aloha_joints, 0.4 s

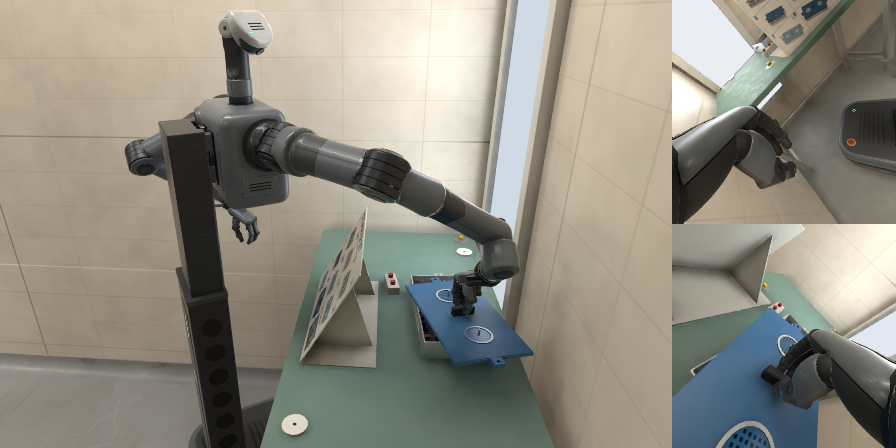R joints 50 85 -81 77 146 -57 -101, 470 -452 117, 0 2 -100, 23 97 2, 10, tips 16 34 123, 25 60 124, 6 60 125, -14 42 57. L joints -66 23 19 126 80 -57 -85, 114 377 30, 0 0 -100, -71 71 0, 19, tips 17 -29 123, 25 -65 124, 6 -64 124, -13 -40 67. Torso joints 829. Base. Camera -255 -1248 810, 38 83 -40, 91 -42 -1
[-1.156, 0.404, 0.325, 2.197, 1.404, -1.003, -1.481, 0.20, 0.017, -0.029, 0.123, 0.025, -0.065, 0.124, 0.006, -0.064, 0.124, -0.013, -0.040, 0.067, 0.872, 1.481, -1.411, 1.352, 2.555, -1.000, -1.769, 0.10, 0.016, 0.034, 0.123, 0.025, 0.060, 0.124, 0.006, 0.060, 0.125, -0.014, 0.042, 0.057, 0.829, 0.000, 0.000, 0.000]

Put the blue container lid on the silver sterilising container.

[-1.157, 0.403, 0.325, 2.195, 1.406, -1.003, -1.485, 0.20, 0.017, -0.029, 0.123, 0.025, -0.065, 0.124, 0.006, -0.064, 0.124, -0.013, -0.040, 0.066, 0.962, 1.484, -1.506, 1.584, 2.492, -0.655, -1.429, 0.00, 0.022, 0.069, 0.105, 0.023, 0.042, 0.116, 0.006, 0.041, 0.115, -0.013, 0.042, 0.057, 0.830, 0.000, 0.000, 0.000]
